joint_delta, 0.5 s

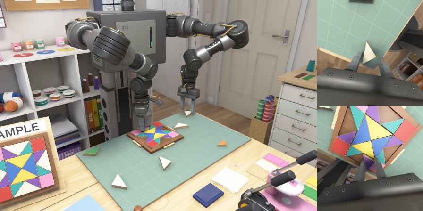R joints 94 7 -124 128 -61 -17 -24, 340 -110 52, 0 0 -100, 75 -66 0, 26. L joints 91 19 -129 139 -61 -28 -49, 303 196 42, 1 0 -100, -95 -31 -1, 49. Torso joints 758. Base. Camera 1165 -604 604, -74 52 -42, 58 82 0

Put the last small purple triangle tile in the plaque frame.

R488501493488502491488510 L463516526483471491485484
